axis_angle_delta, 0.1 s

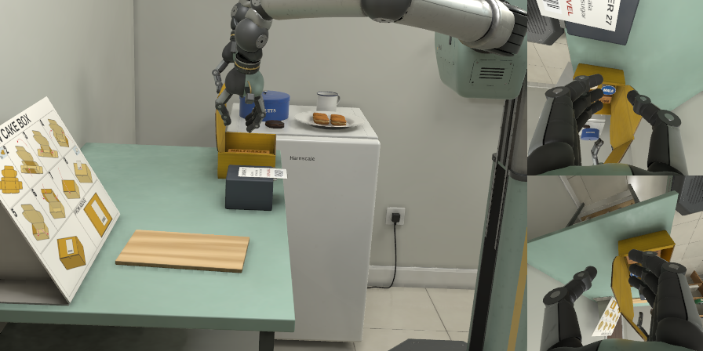R 708 -217 183, 11 37 -92, -98 21 -3, 48, tips 0 -37 145, 23 28 147, 0 29 147, -23 28 147. L 666 181 181, 11 -35 -93, 99 14 7, 35, tips 0 27 145, 23 -26 146, 0 -25 146, -23 -26 147. Base. Camera 589 1846 559, 1 -95 -30, -100 -2 4

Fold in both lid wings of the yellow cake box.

right position: 0.2 0.1 -0.1; rotation: 0.15 0.91 -0.40 0.7; gripper: 4.5; thumb: 0.0 0.3 0.0; index: 0.0 -0.2 0.0; middle: 0.0 -0.2 0.0; ring: 0.0 -0.3 0.0
left position: 3.6 -0.2 0.3; rotation: -0.35 0.87 0.35 2.7; gripper: 3.5; thumb: 0.0 0.0 0.0; index: 0.0 -0.1 0.0; middle: 0.0 0.0 0.0; ring: 0.0 0.0 0.0
base: 0.0 0.0 0.0
